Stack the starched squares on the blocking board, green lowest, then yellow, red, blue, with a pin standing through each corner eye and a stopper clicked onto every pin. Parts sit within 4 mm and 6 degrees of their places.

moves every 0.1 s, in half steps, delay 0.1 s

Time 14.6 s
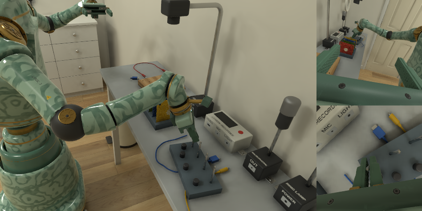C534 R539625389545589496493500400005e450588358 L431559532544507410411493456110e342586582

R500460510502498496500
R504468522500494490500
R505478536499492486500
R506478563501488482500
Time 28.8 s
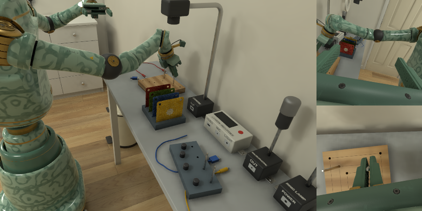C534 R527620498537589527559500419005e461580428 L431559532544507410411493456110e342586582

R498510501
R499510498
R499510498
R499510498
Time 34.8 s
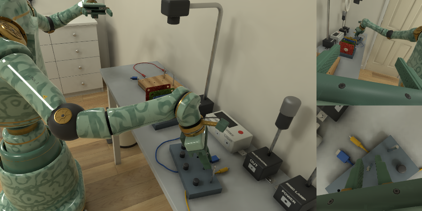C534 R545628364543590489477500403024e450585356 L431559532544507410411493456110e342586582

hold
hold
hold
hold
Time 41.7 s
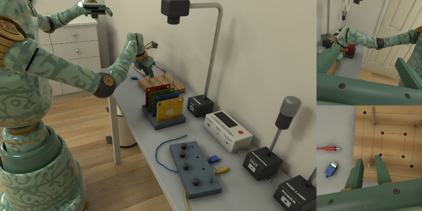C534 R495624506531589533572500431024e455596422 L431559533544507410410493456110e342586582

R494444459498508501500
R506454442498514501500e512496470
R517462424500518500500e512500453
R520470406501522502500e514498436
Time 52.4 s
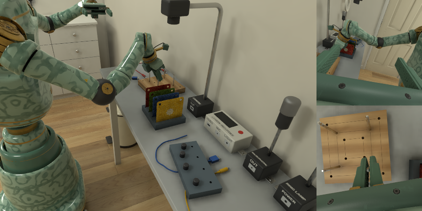C534 R508621487536589527561500421005e457597412 L431559532544507410411493456110e342586582

hold
hold
R497498500
hold
R497502500
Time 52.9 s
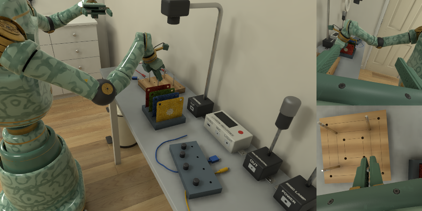C534 R508620487536589527561500421005e457597412 L431559532544507410411493456110e342586582

R497506500
R499510498
R499510498
R499516498
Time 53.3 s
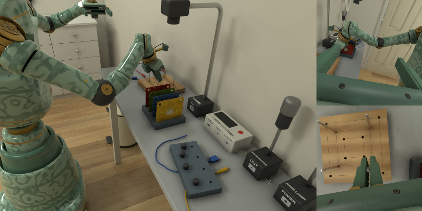C534 R508621487536589527561500421005e457598412 L431559532544507410410493456110e342586582

R500500500500500500500
hold
hold
hold
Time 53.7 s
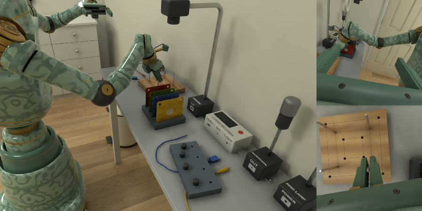C534 R508622487536589527561499421005e457598412 L431559532544507410411493456110e342586582

hold
hold
R499496498500500503500
R499492498
hold
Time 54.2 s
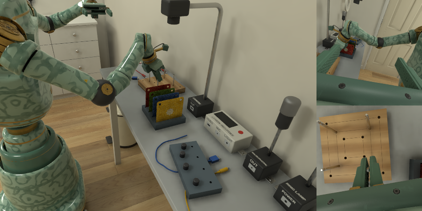C534 R508621487535589527561500421005e457597412 L431559532544507410411493456110e342586582

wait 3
R500498497
R500500497
R500506500
R500510500
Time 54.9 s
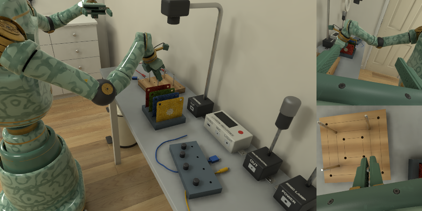C534 R508621487535590527561500421005e457597412 L431559532544507410411493456110e342586582

R499510498
R499510498
R499512498
R499510498
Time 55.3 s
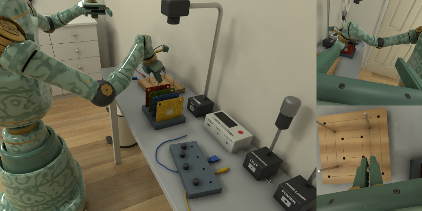C534 R508623487536589527561500421005e457598411 L431559532544507410411493456110e342586582

R499510498
R499510498
R499510498
R499510498
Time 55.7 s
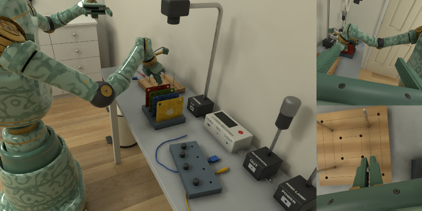C534 R508625487536589527561500421005e456599411 L431559532544507410411493456110e342586582

R499508498
hold
hold
hold
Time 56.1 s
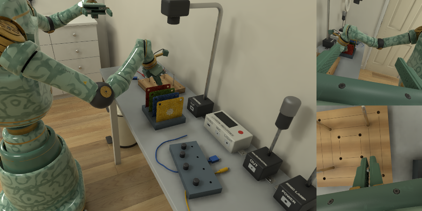C534 R508627487536589527561500421005e456599411 L431559532544507410411493456110e342586582

R497500500500500500519
hold
hold
R500498500
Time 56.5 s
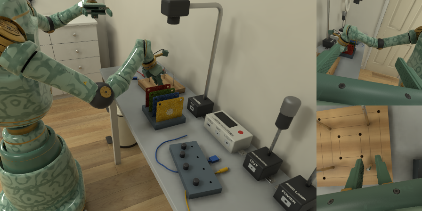C534 R508627487536589527561500421024e456600411 L431559532544507410410493456110e342586582

R496488495
R488470491
R483454485
R480442480
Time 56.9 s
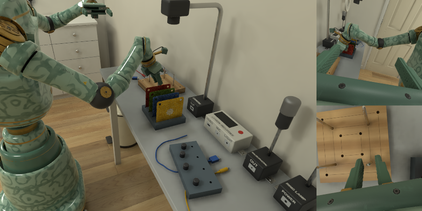C534 R506623486536589527561500421024e456599410 L431559532544507410410493456110e342586582

R483442472500504500500
R492450461502508499500
R499458443502510499500
R500464422500510500500e504496446
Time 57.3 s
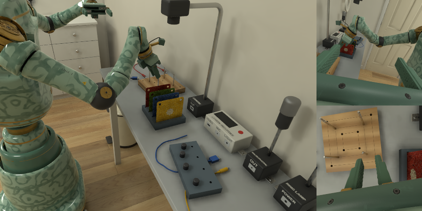C534 R503612478538589527558500418024e458597405 L431559533544507410410493456110e342586582

R500466409498512501500e502494435
R498470403498514501500e502488425
R497476401498512501500e500484419
R496480404498512504500e499480420
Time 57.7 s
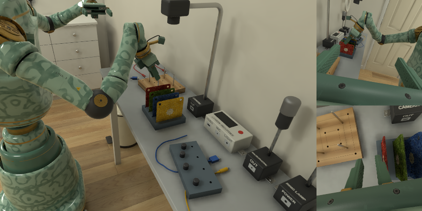C534 R503605458540589523550500413024e459595391 L431559532544507410410493456110e342586582

R499484417496514505500e497478434
R502490438496512505500
R504494459496508505500
R501498482497504502500
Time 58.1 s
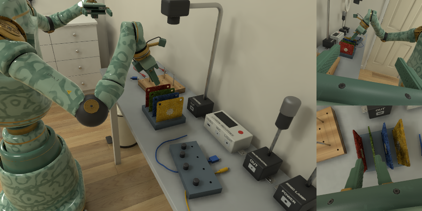C534 R503602443539590519542500409024e458591377 L431559532544507410411493456110e342586582

hold
hold
hold
R502520499
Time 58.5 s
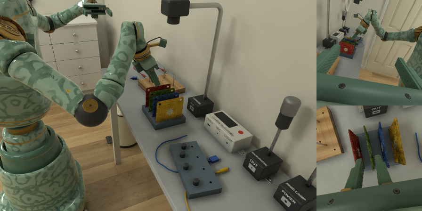C534 R503602441539591517541499409024e458590375 L431559532544507410411493456110e342586582

R503542500
R507546502
R511540504
R512536506e484528512
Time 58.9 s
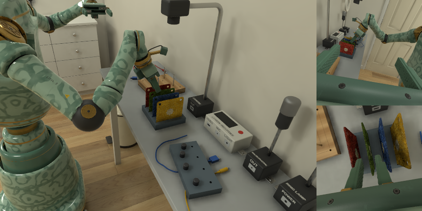C534 R504610442539591517541500409024e455595376 L431559532544507410411493456110e342586582

R511530507e487524513
R507518502e492514506
hold
hold
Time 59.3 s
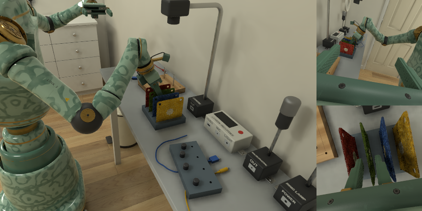C534 R507615443539591517541500409024e453599378 L431559532544507410411493456110e342586582

R499498498501500502476
hold
hold
hold
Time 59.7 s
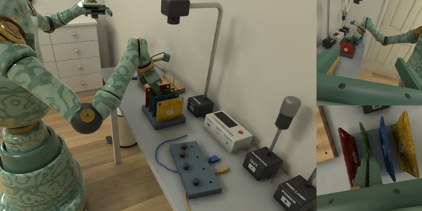C534 R507615443538591518541500409003e453599378 L431559532544507410411493456110e342586582

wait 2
R498480501
R497460500
R492458496
R480466490
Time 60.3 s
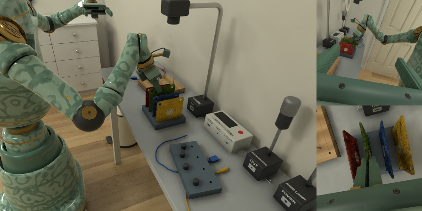C534 R506610443538591518541500409003e455597378 L431559532544507410411493456110e342586582

R456478479
R433488469500500500500
R427488465502500499500e481486444
R435482469502502499500e485482451
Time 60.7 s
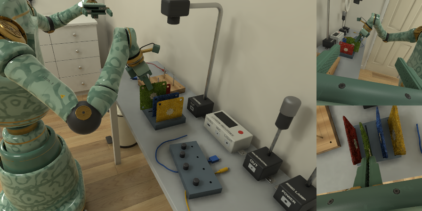C534 R495606437539590518541500409003e454593370 L431559532544507410410493456110e342586582

R461470480506508495500
R490456490511514491500
R510438503516520485500
R519424515521526481500
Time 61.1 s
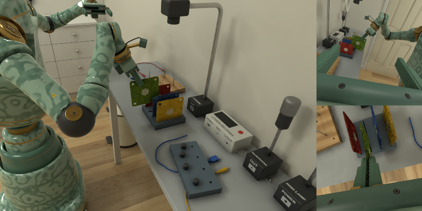C534 R489598434546587520534504406003e452588362 L431559532544507410410493456110e342586582

R527416538528532478500e532480538
R529418556533536477500e538486562
R527432573537538479500e537494577
R525450584540538479500
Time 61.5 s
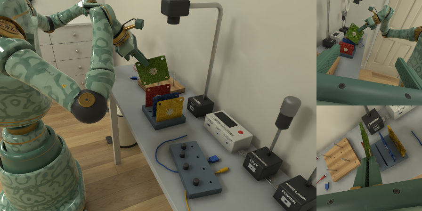C534 R495580443564573523511521403003e459583369 L431559532544507410411493456110e342586582

R520470591541536481500
R514486593542534482500
R511504593543532484500
R507518591546532484500
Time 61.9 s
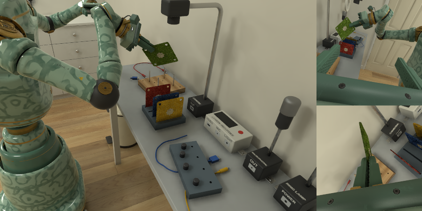C534 R499575463579556524490550414003e464586390 L431559532544507410410493456110e342586582

R504532586548530483500
R501546580548528483500
R499558574548524483500
R494568568548522480500
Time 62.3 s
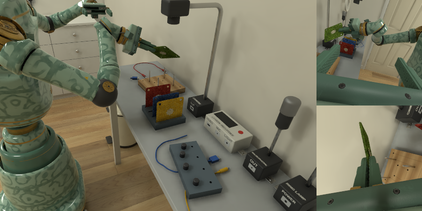C534 R501583482590538521480578441003e460594406 L431559532544507410410493456110e342586582

R493578559548522480500
R492584552547520479500
R495588542546516477500e463534531
R495586532543514477500e463530531
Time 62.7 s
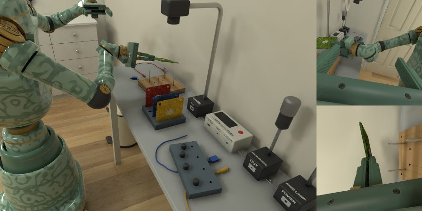C534 R500599495598517515487596476003e452603415 L431559532544507410411493456110e342586582

R494574522534510479500
R495554514523506484500
R498532504512502493500
hold
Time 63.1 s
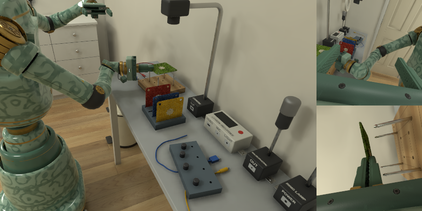C534 R500613499600499509501600500003e445608422 L431559533544507410411493456110e342586582

hold
hold
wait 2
R499502498
R499506498
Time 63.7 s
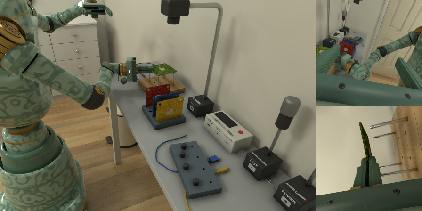C534 R500613499600500510500600500003e444609422 L431559532544507410411493456110e342586582

R499510498
R500510497
R500510497
R500510500
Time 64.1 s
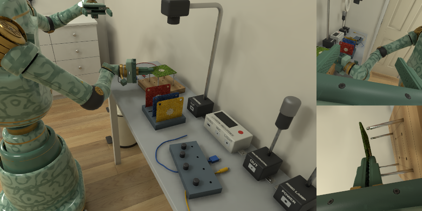C534 R500615499600500510500600500003e444609421 L431559532544507410411493456110e342586582

R500510500
R500510500501500502500
R499510498
R499510498
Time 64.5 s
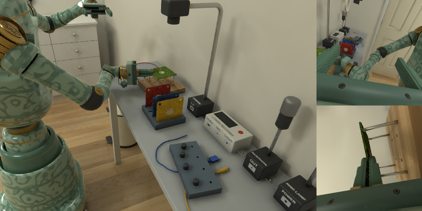C534 R500618499600500510500600500003e443610422 L431559532544507410411493456110e342586582

R500508500
hold
hold
hold
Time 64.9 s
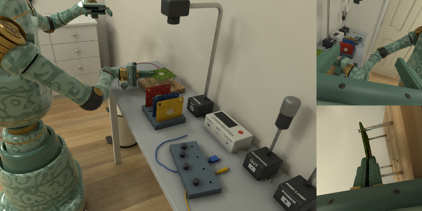C534 R500620499600500510500600501003e443610422 L431559532544507410411493456110e342586582

R499514498497500502500
R499528498495500506500
R500530500494500512500
R500524500492500516500
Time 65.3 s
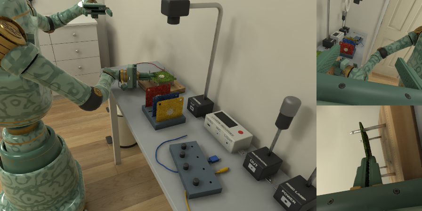C534 R500624499599504509496600498003e442610422 L431559532544507410411493456110e342586582

R497520500491500515500
R497516500493500513500
R500510500
hold
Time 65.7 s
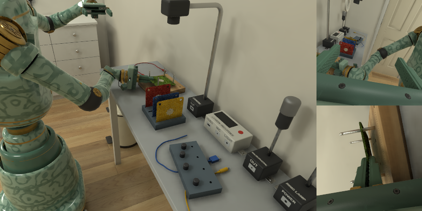C534 R500628499598515509486599492003e441611422 L431559532544507410411493456110e342586582

hold
hold
R499498498500500500510
R499498498500500500506e506494501
Re506494501
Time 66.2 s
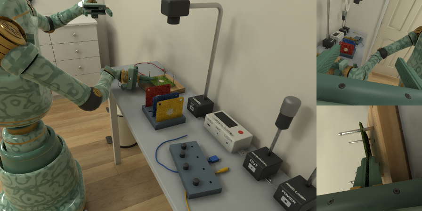C534 R500628499598515509485599492003e441611422 L431559532544507410411493456110e342586582

hold
hold
hold
R497498500
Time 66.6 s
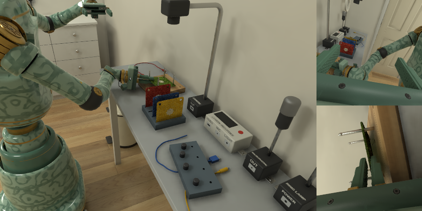C534 R500628499598515509485599492009e442610422 L431559532544507410411493456110e342586582

R486498498
R475500497
R470498498
R470494498
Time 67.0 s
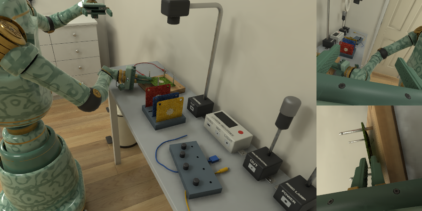C534 R496628498598515509485599492009e441611422 L431559532544507410410493456110e342586582

R465484494
R464472493497500500515
R474468492492496503500
R487468490486490505500
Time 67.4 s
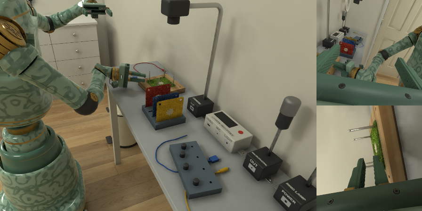C534 R489624498598516510485598490024e438614420 L431559532544507410410493456110e342586582

R501466479475482510500
R513460467465474514500e556470441
R522456453459468516500
R527456441455466517500
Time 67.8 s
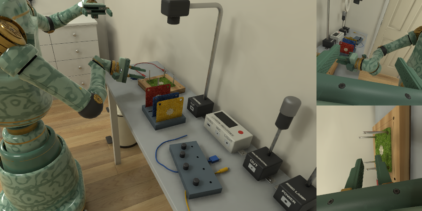C534 R490616492594528521480592467024e445611411 L431559532544507410410493456110e342586582

R531458433455466517500
R532462424457466516500
R533466416457466516500e544416397
R533470409455464514500
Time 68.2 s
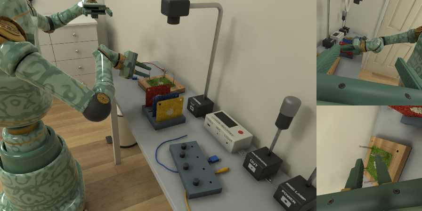C534 R496608476582547531483573434024e457599392 L431559533544507410411493456110e342586582

R532474404455464514500
R531478400457466516500
R529482397457464516500
R527486395458462515500
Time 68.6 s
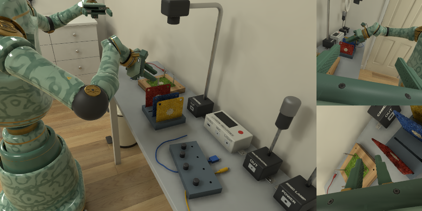C534 R503603455567566533498545411024e461580369 L431559532544507410411493456110e342586582

R524490398458462515500
R522494402458464515500
R519498414459462516500
R516502426461464515500
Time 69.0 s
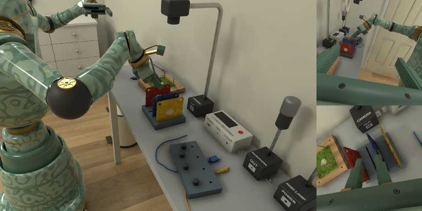C534 R508601433551582526522517404024e455567353 L431559532544507410411493456110e342586582

R512502447469470512500
R507502467479478509500
R503502485489488506500
hold
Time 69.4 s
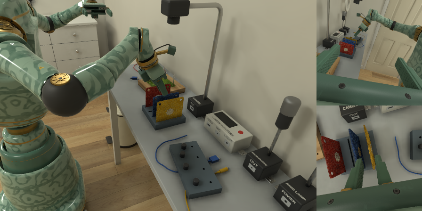C534 R510602423539590518541501409024e454563351 L431559532544507410411493456110e342586582

hold
hold
R499498498
R500510500
R505530504499502498500
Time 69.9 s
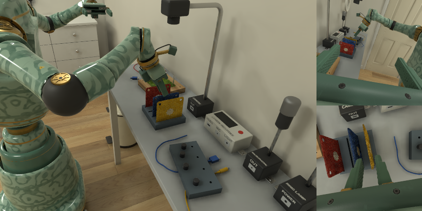C534 R510602423538591518541500409024e454563351 L431559532544507410411493456110e342586582

R509544505
R512544506
R512538506
R512534506
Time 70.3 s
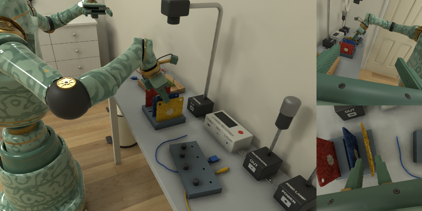C534 R513611424539591517541500409024e455567353 L431559532544507410411493456110e342586582

R509524505
hold
R500500500
hold
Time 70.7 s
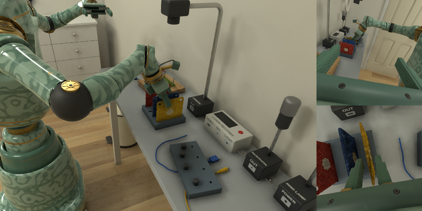C534 R514615425539591517541500409024e455569354 L431559532544507410411493456110e342586582

R499500498500500500476
hold
hold
hold
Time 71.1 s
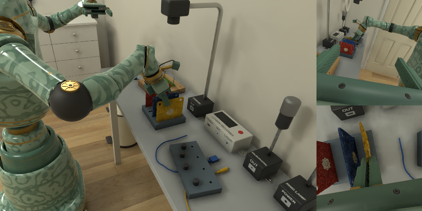C534 R514615425539591517541500409003e455569354 L431559532544507410411493456110e342586582

R500498500
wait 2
R498478501
R497460500
R491458495
R479466489
